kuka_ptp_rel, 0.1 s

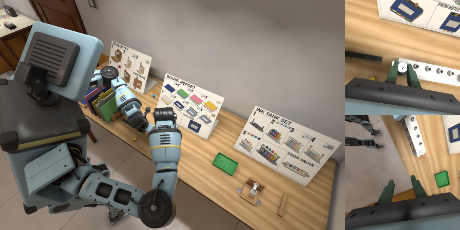R joints 119 60 -85 118 99 -98 -39, 422 -282 292, 0 0 -100, 99 14 0, 44. L joints 104 0 -104 94 58 -88 -61, 462 -51 112, 41 14 -90, 34 -94 1, 22. Torso joints 447. Base. Camera 204 -656 1037, 36 52 -77, 82 -57 -1

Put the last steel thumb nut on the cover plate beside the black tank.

L: PTP_REL {A1 -0.06, A2 0.09, A3 0.08, A4 0.04, A5 -0.02, A6 0.05, A7 0.21}
L: GRIP(36.4)
